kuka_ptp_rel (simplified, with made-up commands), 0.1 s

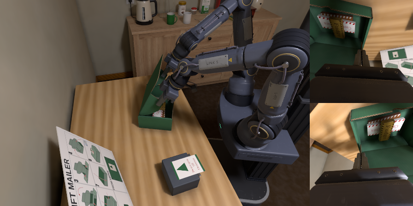R joints -23 19 3 108 -49 43 60, 497 -103 173, 50 -2 -87, 9 100 3, 2. L joints -38 18 -17 109 -40 38 50, 497 122 173, 50 1 -86, -7 100 -3, 2. Torso joints 399. Base. Camera 432 749 758, 10 -72 -68, -99 -13 -1

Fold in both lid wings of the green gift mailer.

R: PTP_REL {A1 -2.86, A2 -0.27, A3 -2.70, A4 4.22, A5 -9.87, A6 -3.23, A7 10.39}
R: GRIP(0.6)
L: PTP_REL {A1 -4.50, A2 0.10, A3 -4.51, A4 4.40, A5 -11.04, A6 -4.66, A7 11.80}
L: GRIP(0.0)
